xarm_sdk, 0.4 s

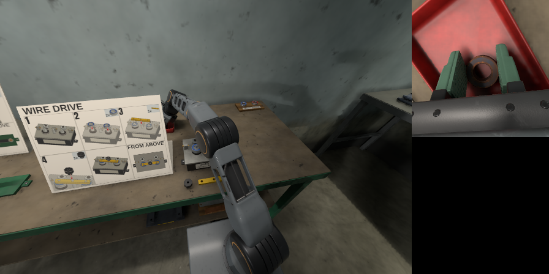R 651 265 26, 24 53 -82, 91 -42 0, 38. Base. Camera 21 150 483, 71 -14 -69, -20 -98 0
arm.set_servo_cartesian([650.8, 265.4, 26.1, -179.7, -35.3, 65.2])
arm.set_gripper_position(346)
base.move(0.0, 0.0, 0.0)

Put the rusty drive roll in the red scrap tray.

arm.set_servo_cartesian([650.7, 265.4, 26.4, -179.7, -35.2, 65.2])
arm.set_gripper_position(472)
